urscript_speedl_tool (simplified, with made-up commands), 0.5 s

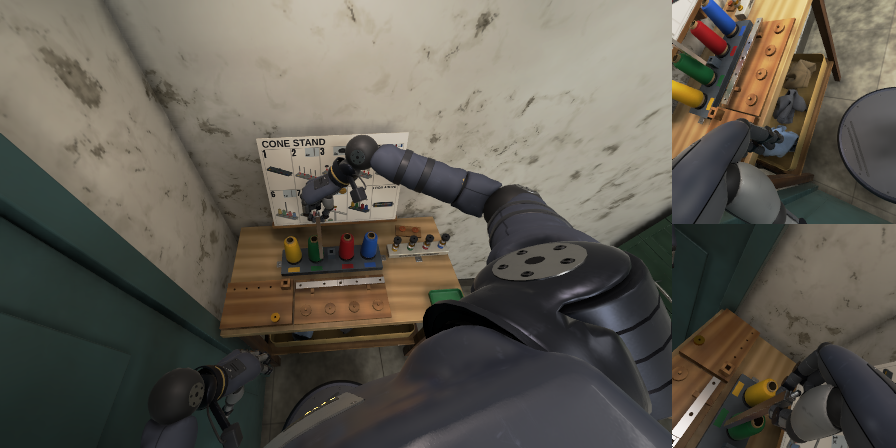R -48 529 431, -1 100 0, -100 -1 -8, 0, tips 16 36 124, 16 59 125, 7 45 63, -10 43 56, -22 41 51. L -199 683 56, -14 96 -24, -58 -28 -77, 96, tips 15 12 123, 21 -106 124, 4 -106 125, -13 -107 122, -28 -104 102. Base. Head -33 52. Camera 824, 0 79 61, 100 0 0

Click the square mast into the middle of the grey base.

right: speedl(in_tool([-0.075, -0.050, 0.028, 0.01, 0.00, 0.02]), a=5)
right: rq_move(255)
right: set_thumb([0.000, 0.000, 0.000])
right: set_index([0.000, 0.000, 0.000])
right: set_middle([0.000, 0.000, 0.000])
right: set_ring([0.000, 0.000, 0.000])
right: set_little([0.000, 0.000, 0.000])
left: speedl(in_tool([0.000, 0.000, 0.000, 0.00, 0.00, 0.00]), a=5)
left: rq_move(0)
left: set_thumb([0.000, 0.000, 0.000])
left: set_index([0.000, 0.000, 0.000])
left: set_middle([0.000, 0.000, 0.000])
left: set_ring([0.000, 0.000, 0.000])
left: set_little([0.000, 0.000, 0.000])
set_base([0.000, 0.000, 0.000])
set_head([0.00, 0.00])
